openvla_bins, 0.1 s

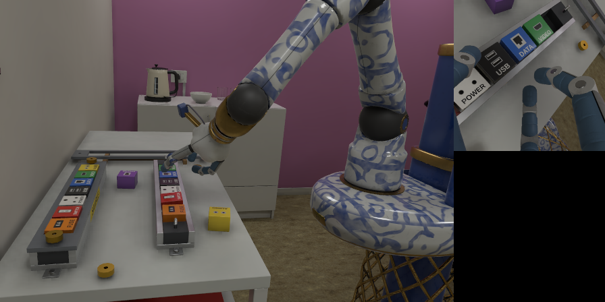R -83 28 822, -48 45 76, 80 -13 58, 48, tips 0 -66 147, 13 8 147, -13 8 147. Base. Camera 1214, 6 -96 -28

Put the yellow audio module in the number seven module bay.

136 131 118 128 102 119 87 128 128 128 128 128 128 128 128 128 128 128 128
